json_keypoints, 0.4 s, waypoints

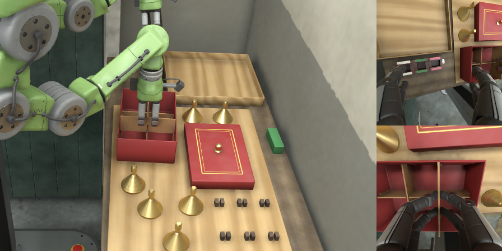R 353 78 874, 1 1 -100, -4 -100 -1, 0, tips 19 -6 146, 18 6 146, -18 5 146, -18 -7 146. L 378 396 959, 14 -28 -95, -12 -96 27, 126, tips 18 74 147, 18 -74 147, -18 -74 147, -18 74 147. Base. Camera 262 -1077 1762, 14 78 -61, 99 -9 11
{"right": {"points": [352.0, 77.3, 994.2, 353.0, 88.1, 874.3, 352.2, 68.2, 874.2], "thumb": [18.6, -6.1, 145.8], "index": [18.4, 6.0, 146.4], "middle": [-18.4, 5.4, 146.1], "ring": [-18.4, -6.9, 145.5]}, "left": {"points": [360.6, 430.6, 1072.5, 369.1, 326.7, 978.4, 386.7, 466.3, 939.1], "thumb": [18.4, 74.0, 146.6], "index": [18.4, -74.1, 146.5], "middle": [-18.4, -74.1, 146.5], "ring": [-18.4, 74.1, 146.5]}, "base": [0.0, 0.0, 0.000]}

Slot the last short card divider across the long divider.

{"right": {"points": [352.4, 77.1, 984.5, 353.6, 88.1, 864.6, 352.8, 68.1, 864.4], "thumb": [18.5, 21.3, 128.9], "index": [18.4, -33.6, 116.9], "middle": [-18.4, -31.6, 120.0], "ring": [-18.4, 29.1, 120.5]}, "left": {"points": [360.6, 430.5, 1072.5, 369.1, 326.6, 978.3, 386.6, 466.2, 939.1]}, "base": [0.1, 0.0, 0.000]}
